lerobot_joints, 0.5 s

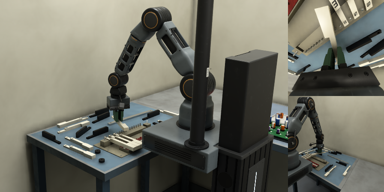R joints -9 32 119 -1 28 36, 446 63 80, 1 0 -100, 44 90 0, 11. Torso joints 589. Base. Camera -786 1279 735, 63 -71 -30, -75 -67 2
{"j1.pos": -9.4, "j2.pos": 32.5, "j3.pos": 119.4, "j4.pos": -0.6, "j5.pos": 27.6, "j6.pos": 35.9, "grip.pos": 12, "t1.pos": 589.0, "forward.pos": 0.0, "left.pos": 0.0, "turn_left.pos": 0.0}

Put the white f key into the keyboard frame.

{"j1.pos": -20.5, "j2.pos": 24.7, "j3.pos": 137.5, "j4.pos": -1.0, "j5.pos": 17.4, "j6.pos": 24.6, "grip.pos": 0, "t1.pos": 589.0, "forward.pos": 0.0, "left.pos": 0.0, "turn_left.pos": 0.0}
